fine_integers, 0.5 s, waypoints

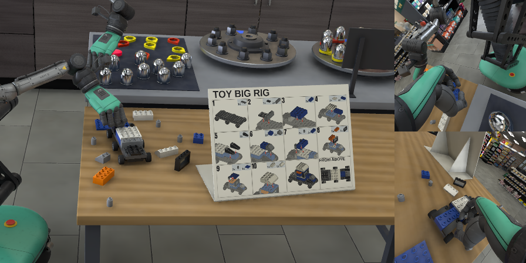R 524 -38 51, 20 11 -97, 85 -52 12, 0, tips 18 35 106, 19 56 108, 6 43 70, -10 41 62, -21 40 56. L 394 191 121, -1 1 -100, 36 93 1, 5, tips 18 -32 106, 18 -61 108, 7 -43 74, -10 -41 66, -22 -39 60. Base. Camera 1015 -1747 969, -12 88 -46, 98 18 8
52445,-3797,5065,27106,15365,3552,0,1760,3480,10605,1909,5605,10778,606,4320,6952,-977,4112,6170,-2137,3968,5592,39383,19133,12088,-5716,-30792,-155,503,1780,-3234,10649,1805,-6139,10768,656,-4337,7428,-970,-4074,6603,-2164,-3935,5952,0,0,0

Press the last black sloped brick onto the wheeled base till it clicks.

52455,-3789,5094,27099,15361,3566,427,1756,3174,10605,1809,6206,10783,606,4320,7266,-974,4056,6500,-2147,3917,5841,39379,19139,12093,-5715,-30794,-154,497,1788,-3273,10650,1803,-6078,10751,653,-4349,7409,-969,-4069,6526,-2148,-3936,5963,-2,6,1
